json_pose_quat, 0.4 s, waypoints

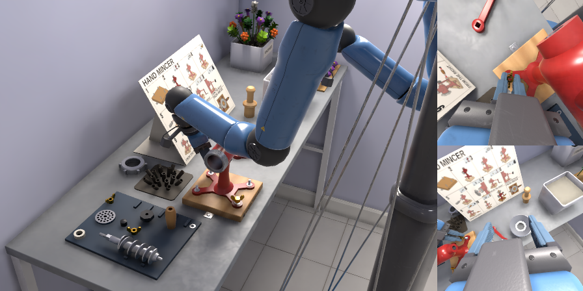R 414 -160 281, 73 0 -68, 0 -100 0, 78. L 448 126 79, -19 -32 -93, -87 49 1, 15. Base. Camera -384 931 901, 58 -59 -55, -71 -71 1
{"right": {"position": [0.414, -0.160, 0.281], "rotation": [0.002, -0.916, -0.001, -0.400], "gripper": 0.078}, "left": {"position": [0.448, 0.126, 0.079], "rotation": [0.164, 0.495, -0.848, 0.093], "gripper": 0.015}, "base": [0.000, 0.000, 0.000]}

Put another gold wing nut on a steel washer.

{"right": {"position": [0.413, -0.160, 0.281]}, "left": {"position": [0.448, 0.127, 0.078], "rotation": [0.163, 0.496, -0.847, 0.093], "gripper": 0.000}}
